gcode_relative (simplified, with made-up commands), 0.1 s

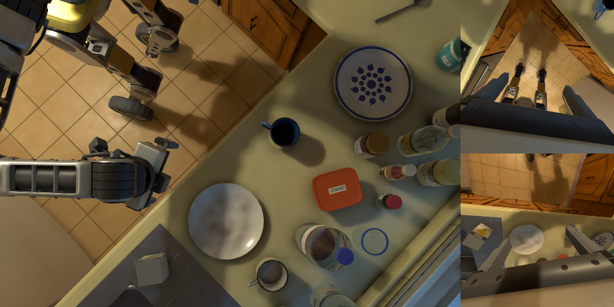R 387 -425 267, 11 16 -98, 9 98 17, 110. L 342 -14 311, 0 0 -100, 0 -100 0, 110. Camera 534 -433 1046, -3 11 -99, 95 31 0

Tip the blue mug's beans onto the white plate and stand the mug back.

T1 G91 G1 X6.0 Y3.5 Z-8.7 A4.1 B-2.0 C-2.8 S110.0
